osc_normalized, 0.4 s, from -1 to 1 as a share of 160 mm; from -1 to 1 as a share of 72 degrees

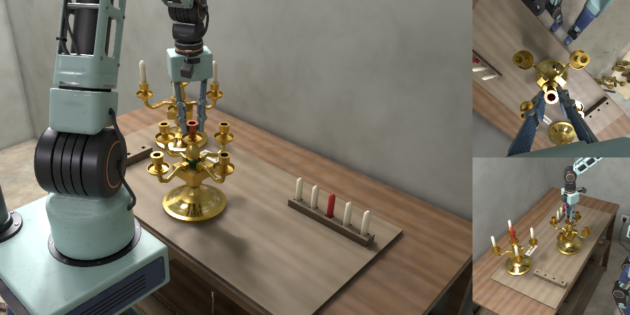R 433 218 1056, 0 0 -100, -87 49 0, 28. Base. Camera -275 -615 1613, 62 60 -51, 70 -71 1

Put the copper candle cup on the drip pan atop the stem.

[-0.001, 0.000, -0.003, 0.000, 0.000, -0.002, 0.42, 0.000, 0.000, 0.000]
